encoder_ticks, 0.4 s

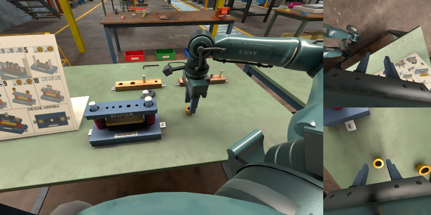R joints 110 77 -106 123 -84 92 -20, 359 -327 50, -1 -1 -100, 91 -42 0, 49. L joints 137 65 -107 99 113 -113 -35, 389 360 239, 0 0 -100, 94 34 0, 40. Torso joints 298. Base. Head -32 43. Camera 99 -44 381, 62 -39 -68, -53 -85 0
3305,2920,847,3447,1097,3092,1826,49,3601,2792,833,3173,3336,766,1654,40,298,0,0,2048,1684,2537

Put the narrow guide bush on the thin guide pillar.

3298,2924,845,3447,1088,3084,1822,49,3601,2792,833,3173,3336,766,1654,40,298,0,0,2048,1684,2537
